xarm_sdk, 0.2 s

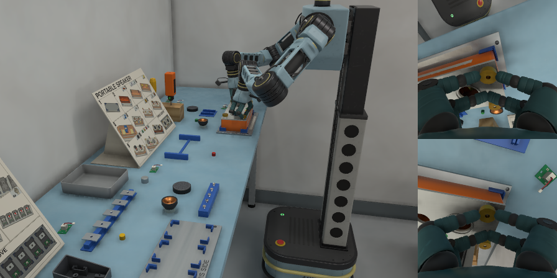R 397 -108 64, -14 -2 -99, 21 -98 -1, 18, tips 19 -17 108, 19 17 109, -19 5 107, -19 -5 107. L 354 109 64, 13 -5 -99, 32 95 0, 19, tips 19 18 108, 19 -17 108, -19 -5 107, -19 6 107. Base. Camera 149 1610 597, 20 -90 -39, -98 -22 -1
right.set_servo_cartesian([397.0, -107.9, 64.1, -179.5, 8.0, 12.3])
right.set_gripper_position(137)
right.move_thumb(18.6, -17.1, 108.4)
right.move_index(18.6, 17.1, 108.6)
right.move_middle(-18.6, 5.5, 107.0)
right.move_ring(-18.6, -5.2, 106.8)
left.set_servo_cartesian([353.6, 108.9, 64.3, -179.9, 8.0, 161.5])
left.set_gripper_position(143)
left.move_thumb(18.6, 18.3, 107.7)
left.move_index(18.6, -16.6, 108.2)
left.move_middle(-18.6, -4.9, 107.3)
left.move_ring(-18.6, 5.7, 107.1)
base.move(0.0, 0.0, 0.0)

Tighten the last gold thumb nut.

right.set_servo_cartesian([396.1, -100.5, 63.6, -179.9, 7.8, -7.8])
right.set_gripper_position(27)
right.move_thumb(18.7, -9.9, 103.9)
right.move_index(18.6, 6.5, 101.3)
right.move_middle(-18.6, -1.7, 101.2)
right.move_ring(-18.6, 2.6, 100.7)
left.set_servo_cartesian([353.4, 108.7, 64.8, -180.0, 7.9, 161.4])
left.set_gripper_position(29)
left.move_thumb(18.5, 11.7, 103.9)
left.move_index(18.6, -6.5, 102.0)
left.move_middle(-18.6, 3.5, 100.7)
left.move_ring(-18.6, -2.6, 101.3)
base.move(0.0, -0.1, 0.0)
